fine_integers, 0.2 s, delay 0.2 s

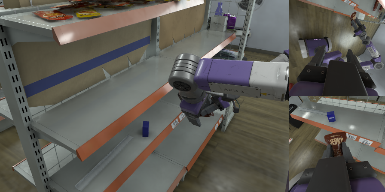R 556 -166 129, 65 44 -61, 56 -83 0, 35. L 455 170 344, -2 -61 -79, -1 -79 61, 70. Camera 272 755 730, 49 -72 -49, -83 -56 1
55640,-16564,12921,-24947,-7669,-12194,3486,45492,16978,34424,24849,-290,-247,7000

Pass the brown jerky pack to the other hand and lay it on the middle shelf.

51239,-11636,19755,-22643,-11145,-11035,3419,45294,16322,33667,22045,-363,-348,7000
